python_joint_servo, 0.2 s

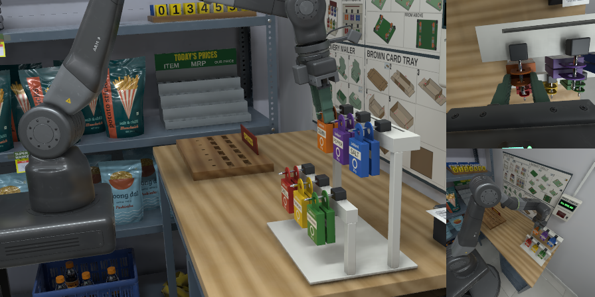R joints 14 37 67 2 66 -14, 624 -203 258, 18 0 -98, -2 -100 0, 31. Torso joints 525. Base. Camera 200 -1248 504, 19 95 -27, 98 -21 -6
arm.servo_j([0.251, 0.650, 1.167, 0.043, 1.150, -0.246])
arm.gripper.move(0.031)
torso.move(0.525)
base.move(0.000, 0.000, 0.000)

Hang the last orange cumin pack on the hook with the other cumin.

arm.servo_j([0.252, 0.650, 1.167, 0.043, 1.151, -0.248])
arm.gripper.move(0.045)
